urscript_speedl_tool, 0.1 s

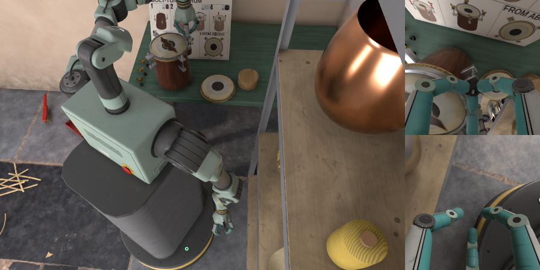R 36 1506 352, 1 91 -42, -94 15 30, 36, tips 0 -26 146, 22 13 147, -22 13 147. L -108 856 1085, 0 100 0, 80 0 61, 13, tips 0 16 131, 12 -7 131, -12 -7 131. Base. Camera 1839, -4 85 53, 100 4 0

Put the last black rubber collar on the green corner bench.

speedl(in_tool([0.000, 0.000, 0.000, 0.00, 0.00, 0.00]), a=5) # right
rq_move(191) # right
set_thumb([0.000, 0.000, 0.000]) # right
set_index([0.000, 0.000, 0.000]) # right
set_middle([0.000, 0.000, 0.000]) # right
speedl(in_tool([0.000, 0.003, -0.049, 0.00, 0.00, 0.00]), a=5) # left
rq_move(255) # left
set_thumb([0.000, 0.000, 0.000]) # left
set_index([0.000, 0.000, 0.000]) # left
set_middle([0.000, 0.000, 0.000]) # left
set_base([0.000, 0.000, 0.00])
